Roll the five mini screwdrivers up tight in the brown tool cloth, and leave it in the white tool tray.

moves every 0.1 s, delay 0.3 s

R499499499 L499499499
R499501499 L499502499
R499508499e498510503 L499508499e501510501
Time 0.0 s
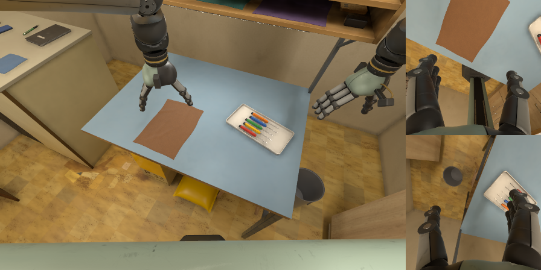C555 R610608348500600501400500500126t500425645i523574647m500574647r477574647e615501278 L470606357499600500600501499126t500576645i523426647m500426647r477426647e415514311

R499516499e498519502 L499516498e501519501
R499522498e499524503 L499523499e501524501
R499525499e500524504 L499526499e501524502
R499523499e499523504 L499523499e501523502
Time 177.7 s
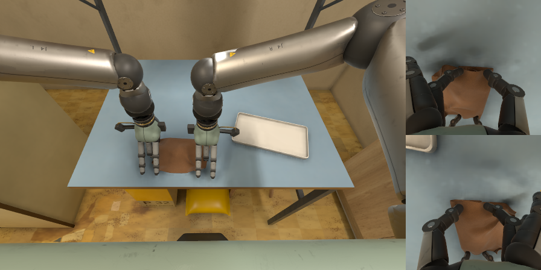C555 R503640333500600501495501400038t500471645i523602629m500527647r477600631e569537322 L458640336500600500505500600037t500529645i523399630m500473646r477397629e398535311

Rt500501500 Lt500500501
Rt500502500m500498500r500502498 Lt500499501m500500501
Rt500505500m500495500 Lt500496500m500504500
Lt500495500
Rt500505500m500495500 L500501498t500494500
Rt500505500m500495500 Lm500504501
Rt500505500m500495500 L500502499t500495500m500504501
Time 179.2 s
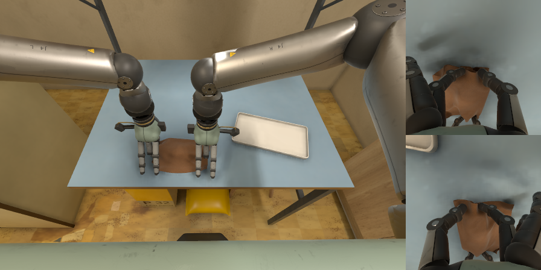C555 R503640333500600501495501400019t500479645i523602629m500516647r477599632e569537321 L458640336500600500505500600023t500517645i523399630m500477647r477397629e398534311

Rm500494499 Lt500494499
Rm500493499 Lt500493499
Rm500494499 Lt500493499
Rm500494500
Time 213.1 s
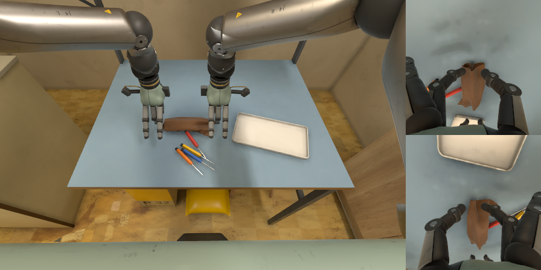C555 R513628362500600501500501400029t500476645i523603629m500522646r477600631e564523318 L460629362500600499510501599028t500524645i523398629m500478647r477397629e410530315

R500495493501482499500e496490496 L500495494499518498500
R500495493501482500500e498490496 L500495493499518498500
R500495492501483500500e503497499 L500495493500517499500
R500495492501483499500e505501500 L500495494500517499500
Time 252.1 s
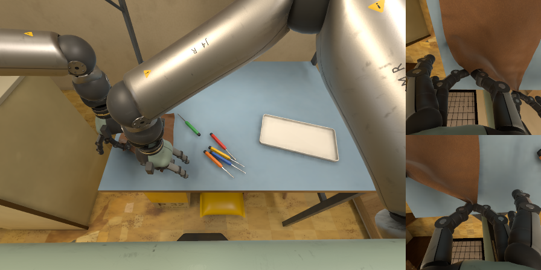C555 R467629311495599509600505496000t500491646i523578645m500505646r477578645e534518313 L436630330503599488600497495000t500503644i523423645m500487645r477423645e383526297

Rm500464474 Lt500483489i500495498m500529485r500495498
Rm500467476 Lt500501497i500486492m500511495r500487493
Lt500517501i500481489m500495501r500479487
Lt500520501i500482488m500490502
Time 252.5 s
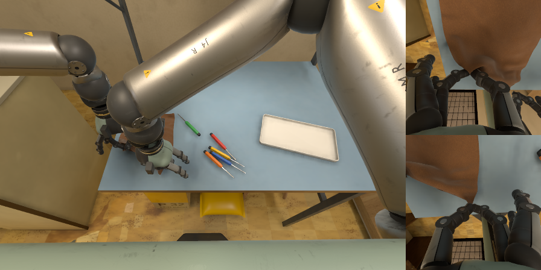C555 R467629311495599509600505496000t500493645i523578645m500502644r477578645e534518313 L436630330503599488600497495000t500503644i523423645m500487645r477423645e383526297

Lt500521501i500487491m500487503r500488491
Lt500511501i500492493m500492502r500492494
Rt500526483m500466475 Lt500504500m500498500
Rt500522486i500495502m500471480r500496501
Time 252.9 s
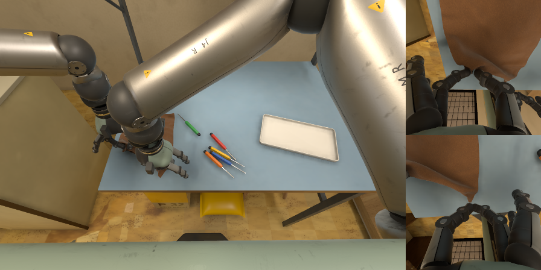C555 R467629311495599509600505496000t500493645i523578645m500503645r477578645e534518313 L436630330503599488600497495011t500514644i523405636m500485645r477405635e383526297

Rt500516491i500493503m500480488r500493503
Rt500509494i500493503m500489494r500493503
Rt500502498i500493502m500499499r500493503
Rt500501498i500504498m500501500r500504498
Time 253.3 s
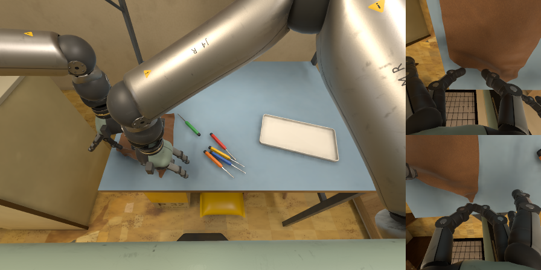C555 R467629311495599509600505496000t500493645i523578645m500503645r477578645e534518313 L436630330503599488600497495029t500524645i523398630m500478647r477397629e383526297

Ri500512495r500511495
Ri500516493r500515493
Ri500513494r500513493 L500498497
Ri500509495r500510495 L498496493
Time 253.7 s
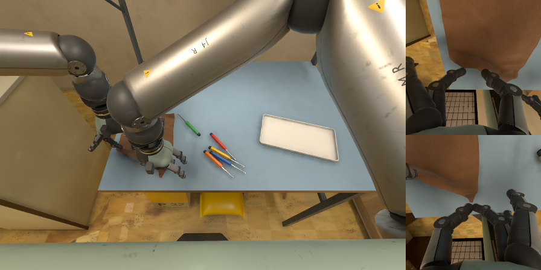C555 R467629311495599509600505496000t500491645i523570648m500505645r477570648e534518313 L436630330503599488600497495028t500524645i523398629m500478646r477397629e383526297

Ri500506496r500507496 L494496489
L490496487
Ri500503498m500498499 L487497486
L485499487
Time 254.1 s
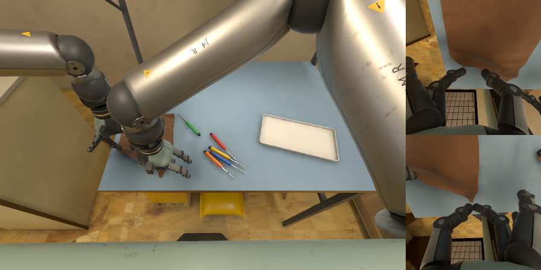C555 R467629311495599509600505496000t500491644i523586641m500506645r477586641e534518313 L436630329503599488600497495028t500524645i523398629m500478646r477397629e382526296

L490500491
L497499496
Rr500501500
Rt500503499
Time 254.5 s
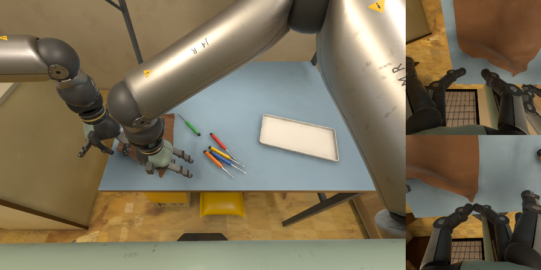C555 R467629311495599509600505496000t500491644i523590638m500506645r477590639e534518313 L430629324503599488600497495028t500524645i523398629m500478646r477397629e377526290

Rt500497501i500512491m500504502r500512491
Rt500500501m500502502 L501499499500500499500 B500506500
B500519500
Rt500505497i500502498m500491495r500503497 B500533499
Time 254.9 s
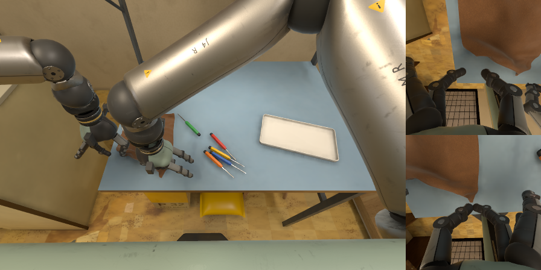C555 R467629311495599509600505496000t500491644i523591638m500506645r477591638e534518313 L429629323503599488600497495028t500524645i523398629m500478646r477397629e376527289

Rt500515491i500496504m500476485r500498502 B500543499
Rt500524485i500494505m500465474r500494505 B500548500
Rt500518489i500494505m500473482r500494505 B500547500
Rt500511493i500494505m500482489r500494505 B500539499
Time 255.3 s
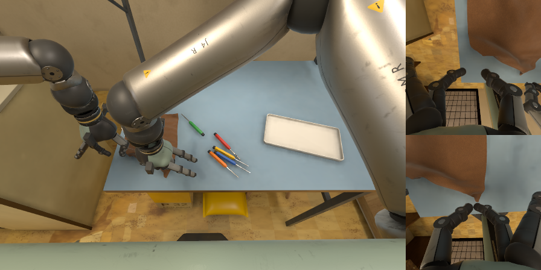C555 R466629311494599509600506496000t500491645i523602630m500507646r477602630e532518313 L428628323503599488600496495028t500524645i523398629m500478646r477397629e373527289

Rt500504497i500494505m500491495r500494505 B500527499
Rt500497500i500493505m500501500r500493505 L505498499500501501500 B500512500
Rt500497501m500502501r500494504
Ri500499500m500502501r500499501
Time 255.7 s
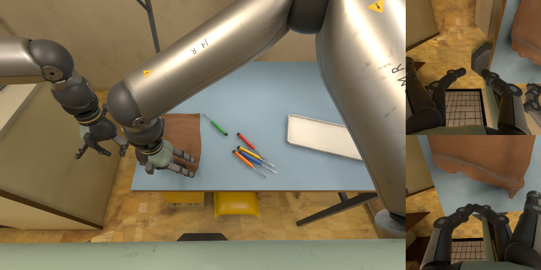C555 R468629311496600509600505496000t500493643i523596635m500504644r477596635e536518313 L430629323504599487600495496028t500524645i523398629m500478646r477397629e377527289

Rt500499500r500501499
Rt500508496m500488494r500503498
Rt500518490i500498501m500474483r500502498
Rt500523487i500494503m500468477r500498501
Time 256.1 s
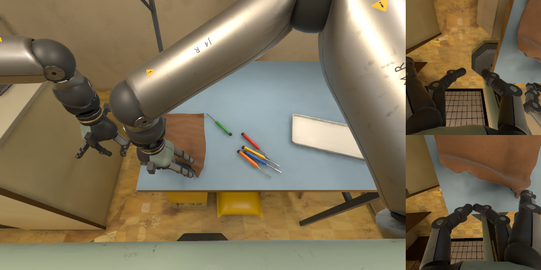C555 R468629311495599509600505495000t500490643i523589640m500506645r477589640e535518313 L430629323503599487600496495028t500524645i523398629m500478646r477397629e376527289

Rt500517491i500493504m500476484r500493504
Rt500510495i500493504m500484491
Rt500503498i500493504m500493497r500493504
Rt500497500i500493503m500502501r500493504
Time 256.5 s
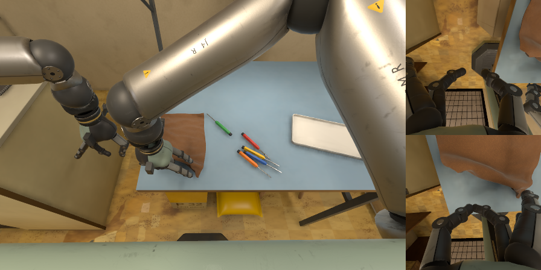C555 R467629311495599509600505496000t500492642i523588640m500504643r477591638e534518313 L429629323503599487600496495028t500524645i523398629m500478646r477397629e376527289

R505498509501499500500t500495501i500498501m500505502r500498501 L505498507501499500500
R512495525502498499500t500489502i500510494m500512503r500508495 L512496520502498500500
R518493535502498499500t500483502i500518490m500519503r500514492 L517494529503497500500
R519493537502498500500t500484502m500518502r500513491 L518494531504497501500
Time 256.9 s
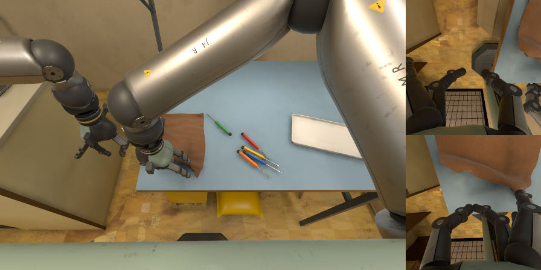C555 R467629311495599509600505496000t500491642i523580644m500505644r477583643e534518313 L429629323503599487600496495028t500524645i523398629m500478646r477397629e375527289

R518494537502497500500t500489501i500513491m500511501r500513491 L518494529504497501500
R518494537502497499500t500495500i500508494r500510492 L518495529503497500500
R519497536502498499500t500499500m500500499 L518498529502498500500
R520501536t500501500i500504496m500499499 L520502529
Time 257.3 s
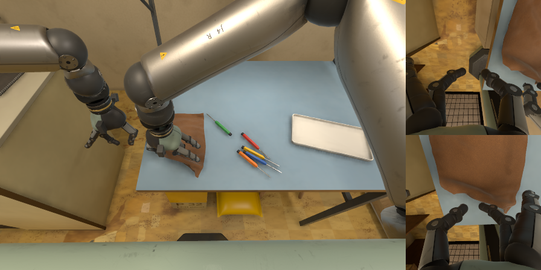C555 R473627324496599511600505499025t500478644i523594636m500521647r477593637e541516314 L435627334503600491600497498028t500524645i523398629m500478646r477397629e382525295

R521504536 L522504529e530501522
R521505536t500502500m500499500 L522505528
R521505536m500499500 L521505528
R521505535 L520505528
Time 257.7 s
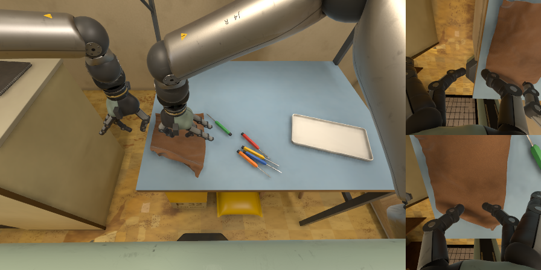C555 R481626339497599513600503502034t500473644i523601631m500525647r477603629e547516315 L442627346503600494600497501028t500524645i523398629m500478646r477397629e392525304

R519505534m500499500e503507503 L517505526
R515505531t500501501m500499500 L512505522
R509506527 L506505519
R504507522m500499500 L502506517
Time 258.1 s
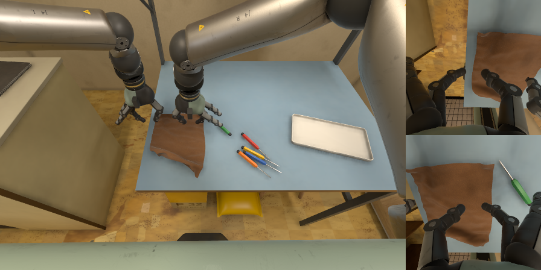C555 R490628357496599513600503502031t500475644i523603629m500523647r477603629e551519317 L452630360503600494600497501028t500524645i523398629m500478646r477397629e405527312

R501505514t500501500e495514504 L500505512
R500501505 L500501505
R501499500
hold
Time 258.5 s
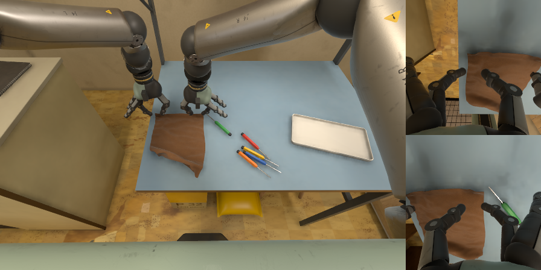C555 R495631368496599513600503502029t500476645i523603629m500523647r477603629e550523318 L455632368503600494600497501028t500524645i523398629m500478646r477397629e414530316

hold
R500502500500496500500 L503502500
R498507501501489499500e498511503 L508507503
R498510501501486499500e497514504 L510510504501499501500
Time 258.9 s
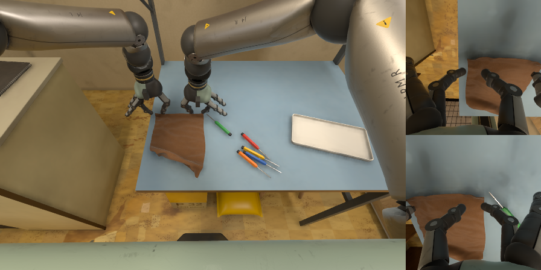C555 R495632371496599514600503502028t500476645i523603629m500522647r477603629e550525318 L455633371503600494600497501028t500524645i523398629m500478646r477397629e415531317

R499511501500488499500e497513503 L509510504
R500508501500492500500e496509502 L506508502
R500507500 L502507501
R500506500 L501506500
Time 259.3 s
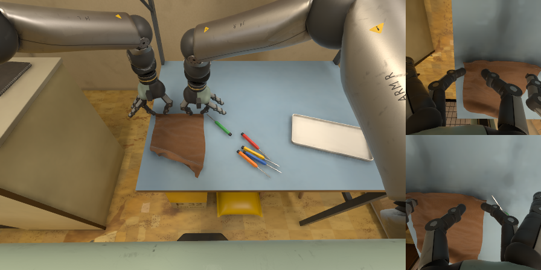C555 R494635371496599514599502515028t500476645i523603629m500522647r477603629e550527319 L457636372503600495600497502028t500524645i523398629m500478646r477397629e418533318

R500506500 L501506500
R500504500e499509502 L500504500
Re500508502
hold
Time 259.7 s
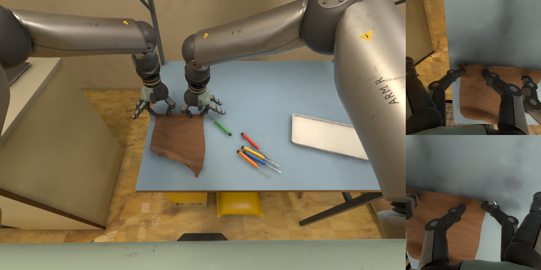C555 R494638372495599513598502522028t500476645i523603629m500522647r477603629e549530320 L459639373502600495600498502028t500524645i523398629m500478646r477397629e420535319

hold
Lm500499501
hold
R501500499 L501500499
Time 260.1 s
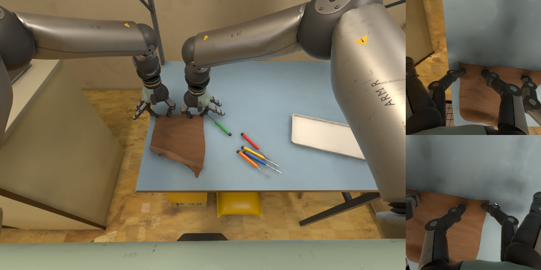C555 R493640373495599513598502522028t500476645i523603629m500522647r477603629e549532320 L459641373502600495600498502028t500524645i523398629m500479646r477397629e420536319

R501501499 L501502499
R501502499
hold
R499502499 L501502499m500498501
R498502499 L502503499
R498502499m500501501 L503503499
R497502500 L504503499
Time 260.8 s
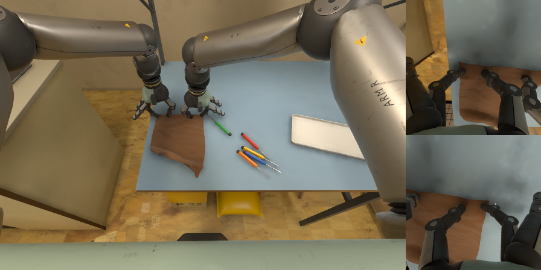C555 R494640373495599514598502522027t500476645i523603629m500521646r477603629e549532321 L459641374502600496600498502028t500524645i523398629m500479646r477397629e420536320

R497503500 L504503499
R497503499 L504503499t500497499i500501501m500505499
Rm500499501 L504503499t500494498i500504503m500511497r500503502
R498503499 Lt500490497i500506505m500517495r500506505
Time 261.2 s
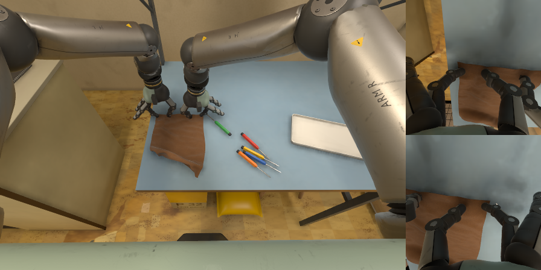C555 R493640373495599514598501522029t500476645i523603629m500523646r477603629e548533321 L459641374502600496600498502030t500524645i523398629m500476646r477397629e421536320

Rm500497500 Lt500491497i500506505m500515495r500506505
Lt500494499i500506505m500507498r500506505
Lt500498501i500506505m500499502r500506505
Rt500501500m500498501 Lt500499501i500507505m500498502r500507505
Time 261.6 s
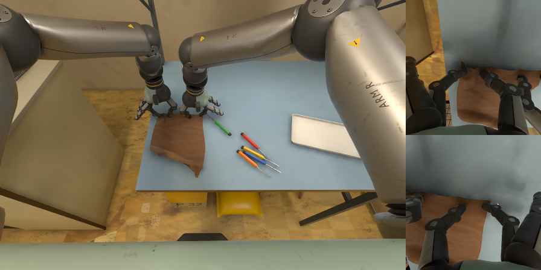C555 R492640373496599514598501522030t500476645i523603629m500524647r477603629e547533321 L460641374502600496600498502018t500520643i523401631m500484644r477400631e422537320

Rt500504500m500496500 L500501499t500491498i500507504m500510497
R499502499t500505500m500495500 L500502499t500482492i500506504m500524487r500502501
Rt500505500 Lt500477489i500507504m500529482r500504502
Rt500505500m500495500 L499502499i500507504m500526484r500505503
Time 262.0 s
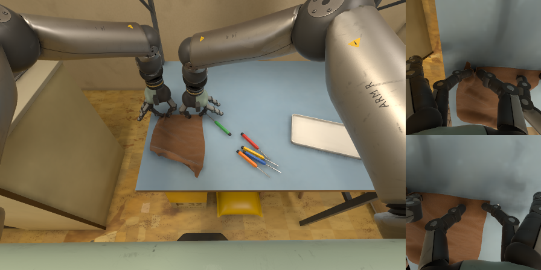C555 R492640373496599514598501522029t500477645i523603629m500523646r477603629e547533321 L461641374502600496600498502008t500515643i523407637m500490644r477407637e421537320

Rt500505500 Lt500479490r500507504
R501503499t500505500m500496501 L499503498i500505503m500527484r500507504
Rt500506500m500496501 Li500505502
Rm500496500 Lt500479489r500504502
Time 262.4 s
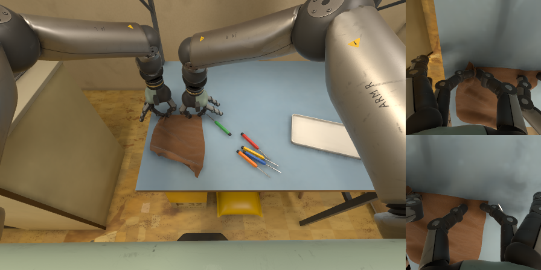C555 R491640373495599514598502522021t500481645i523603629m500519646r477603629e547533321 L461641374503600496600497502000t500512642i523415642m500495642r477412640e421537320

Rt500507499m500495500 Li500502501m500527483r500503501
Rt500507499m500494500 Lt500478489i500501500
R502503499t500507499 Lr500502501
Rt500502499m500495500 Lr500502501
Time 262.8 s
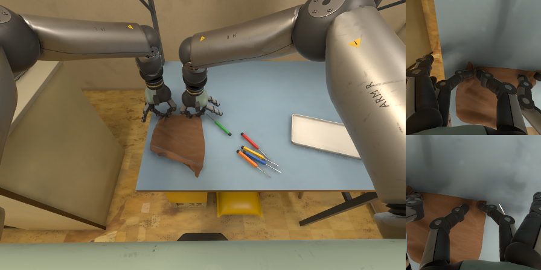C555 R491640373495599514598502522016t500483646i523603629m500516647r477603629e547533321 L461641374503600496600497502000t500512642i523421645m500495642r477418644e421537320

Rm500495500
Rm500495500
R503503499m500495500
Rm500495500
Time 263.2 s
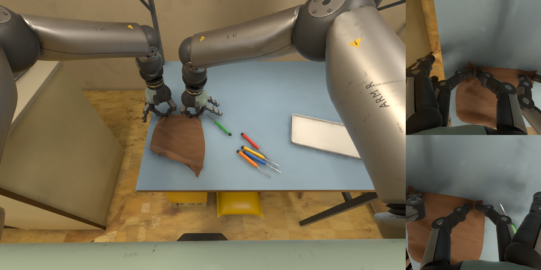C555 R491640373494599513598503522007t500486646i523603629m500511647r477603629e547533321 L461641374503600496600497502000t500512643i523423645m500495642r477421645e421537320

Rt500502499m500495500
Rt500503499m500498499 L499502499
Rt500514495i500497503m500484491r500498502
R502503499t500523489i500495505m500471480r500495505 L499503498
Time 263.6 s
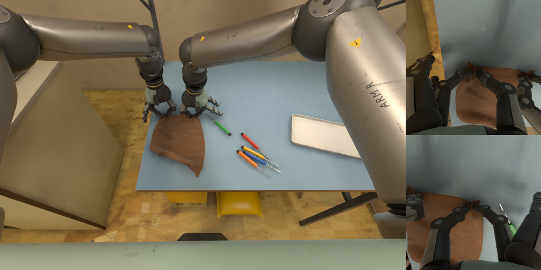C555 R491640373494599514598503522003t500484645i523603629m500505647r477603629e547533321 L461641374503600496600497502000t500512643i523423645m500495642r477422645e421537320

Rt500529484i500494505m500465473r500492506
Rt500528485i500494505m500466474r500493506
R502503499i500494505r500494505
Rt500523487i500494505m500469476r500493505
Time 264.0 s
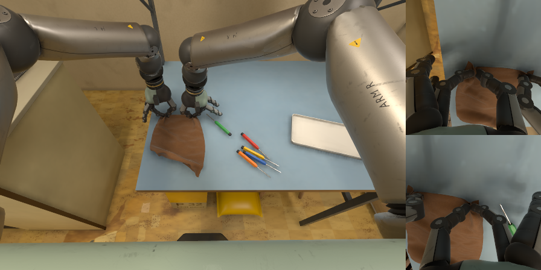C555 R491640373494599514598503522000t500485645i523602630m500502646r477602629e547533321 L461641374503600496600497502000t500512643i523423645m500495642r477422645e421537320

Ri500493505
hold
Rr500495503
Ri500497502r500494503
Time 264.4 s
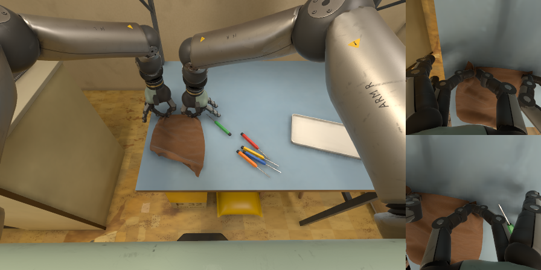C555 R491640373495599514598502522000t500490643i523595636m500500644r477593637e547533321 L461641374503600496600497502000t500511643i523423645m500494642r477422645e421537320

R501498498i500496502r500494503 L498499498
R502494496r500495502 L498495496499500500500
R502489495500501501500t500522488m500468477r500495502 L499489494499501500500m500528482
R502484493500503501500t500516492i500495502m500475484r500494503 L500484492t500478488
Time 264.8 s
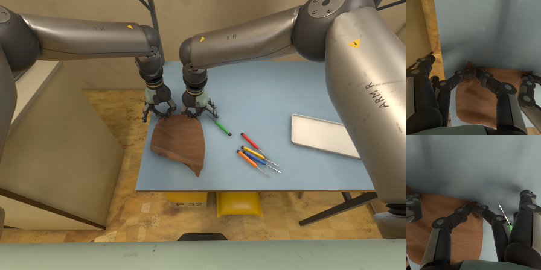C555 R491640373495599514598502522000t500490643i523589640m500501645r477588640e547533321 L461641374503600496600497502000t500512643i523423645m500494642r477422645e421537320

R502482491500506501500t500511496i500494503m500483491r500493503 L500482489
R502483490499508500500t500513494m500480488r500496502 L499483488
R502488494t500516492i500495502m500476484r500499500 L499489492
R501496497500502500500t500520490i500497501m500472481 L500495497499500500500
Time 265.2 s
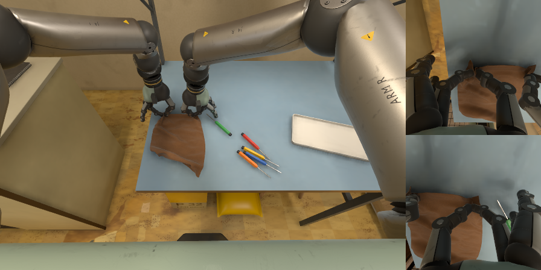C555 R492636371494599513598503520000t500490643i523584642m500501645r477580644e550530320 L460638371503600495600497501000t500511643i523423645m500494643r477422645e419534318

Rt500522488m500469478
Rt500524486m500467474r500501500
Rt500519489i500495502m500472480r500496502
Rt500513493i500493503m500480487r500493503
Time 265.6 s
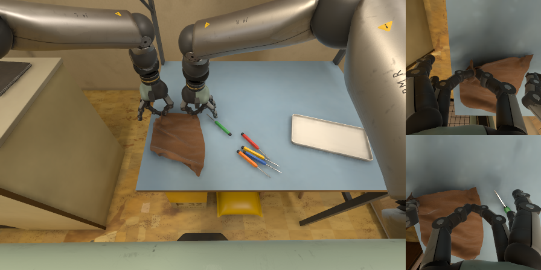C555 R493632369495599513599503512000t500489644i523577645m500501645r477576645e552527319 L460633369503600494600497501000t500511643i523423645m500494643r477422645e417531317

Rt500506497i500493503m500490494
Rt500499499i500493502m500499499r500493502
Rt500498500i500504498m500501500r500504498
Ri500512495r500512495
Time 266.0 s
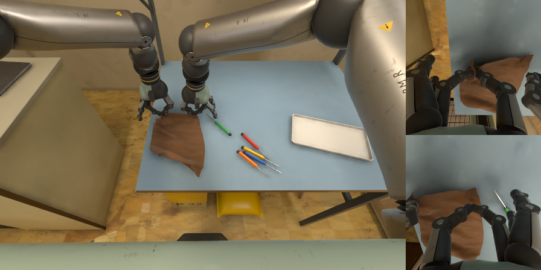C555 R493632369495599513599503512000t500490644i523575646m500501645r477576646e552527319 L460633369503600494600497501000t500511643i523423645m500494643r477422645e417531317

Ri500516493r500516493
Rt500505497i500515493m500492495r500515493
Rt500498501i500523485m500504502r500523485
Rt500499501
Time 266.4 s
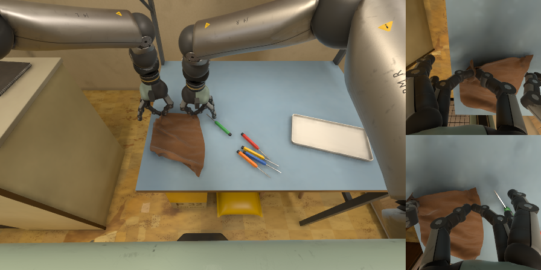C555 R493632369495599513599503512000t500487644i523574647m500503645r477574646e552527319 L460633369503600494600497501000t500511643i523423645m500494643r477422645e417531317

hold
Rt500501501m500502501
Rt500502500i500502498
Rt500503500m500499500
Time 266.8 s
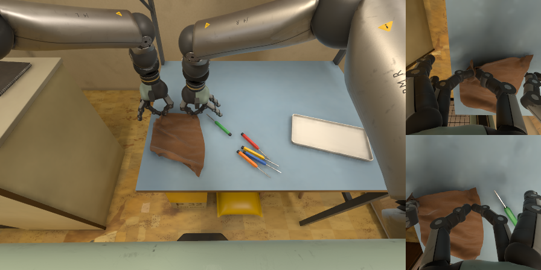C555 R493632369495599513599503512000t500486644i523597634m500505646r477597634e552527319 L460633369503600494600497501000t500511643i523423645m500494643r477422645e417531317

Rt500503500
Rt500503500
Rt500504500
Rt500504500m500499499
Rt500505500m500498499
Rt500509495i500497502m500482491r500498502
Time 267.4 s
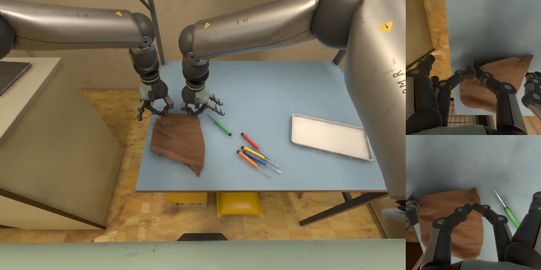C555 R493632369495599513599503512000t500489645i523602629m500506647r477602630e552527319 L460633369503600494600497501000t500511643i523423645m500494643r477422645e417531317

Rt500511495i500494505m500480490r500494505
Rt500504498i500494505m500490496
Rt500501499i500494505m500495498r500494505
Ri500494505r500494505
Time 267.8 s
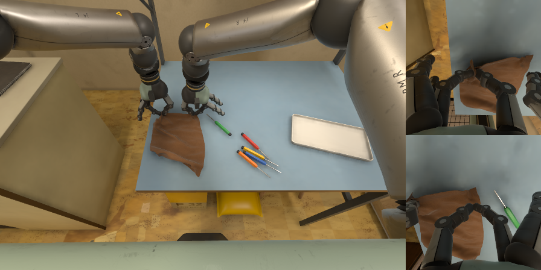C555 R493632369495599513599503512000t500492645i523601630m500505647r477602630e552527319 L460633369503600494600497501000t500511643i523423645m500494643r477422645e417531317

Rt500501499i500493505m500495498r500495504
Rm500496498r500498501
Ri500497502r500502499
hold
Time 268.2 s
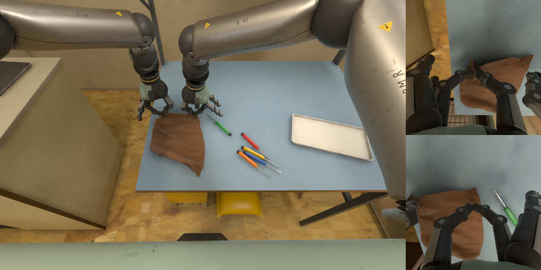C555 R493632369495599513599503512000t500491645i523594636m500505647r477595636e552527319 L460633369503600494600497501000t500511643i523423645m500494643r477422645e417531317

Rr500499500
Rr500499501
Rm500496498r500498501
Rr500498501
Rr500500499
Rr500499501
